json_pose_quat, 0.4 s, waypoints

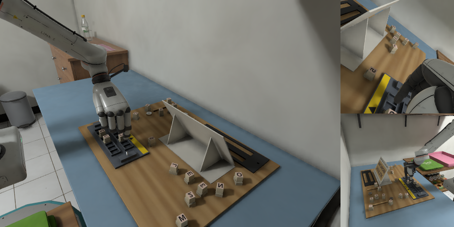R 518 -177 65, 0 0 -100, -2 -100 0, 26, tips 21 33 177, 21 100 178, 9 62 102, -14 58 92, -30 56 82. Base. Camera 295 -806 511, 51 71 -49, 81 -58 0
{"arm": {"position": [0.518, -0.177, 0.065], "rotation": [0.000, 1.000, -0.008, -0.002], "gripper": 0.026, "thumb": [0.021, 0.033, 0.177], "index": [0.021, 0.100, 0.178], "middle": [0.009, 0.062, 0.102], "ring": [-0.014, 0.058, 0.092], "little": [-0.030, 0.056, 0.082]}, "base": [0.000, 0.000, 0.000]}

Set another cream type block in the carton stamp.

{"arm": {"position": [0.625, -0.148, 0.173], "rotation": [-0.002, 0.998, 0.055, -0.021], "index": [0.022, 0.099, 0.178], "middle": [0.009, 0.062, 0.105], "ring": [-0.014, 0.058, 0.093], "little": [-0.030, 0.055, 0.085]}}
